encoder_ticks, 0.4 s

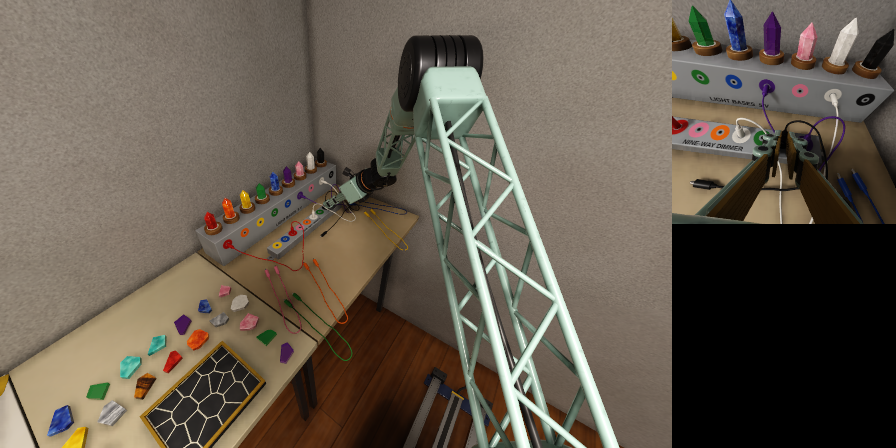R joints -1 58 87 88 34 -128, 1059 200 66, 44 56 -70, 78 -62 0, 10. Torso joints 155. Base. Head -2 40. Camera 64 207 775, 77 -3 -64, -4 -100 0
2041,2713,3040,3046,2433,594,10,155,0,0,2048,2024,2502

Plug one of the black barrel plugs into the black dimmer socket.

2039,2725,3036,3052,2428,587,0,155,0,0,2048,2025,2502
